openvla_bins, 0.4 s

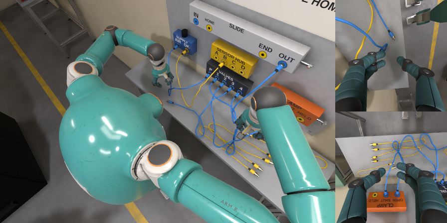R 293 71 635, 22 41 88, -68 -58 44, 24, tips 0 -21 145, 12 20 146, -12 20 146. L -20 -151 961, 11 42 90, -87 48 -11, 24, tips 0 21 145, 12 -20 147, -12 -20 146. Base. Camera 1675, -13 -49 -86

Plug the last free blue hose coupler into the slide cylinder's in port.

128 128 128 128 128 128 49 128 128 128 128 128 128 128 128 128 129 164 145 119 102 76 49 128 128 128 128 128 128 128 128 128 128 128 128
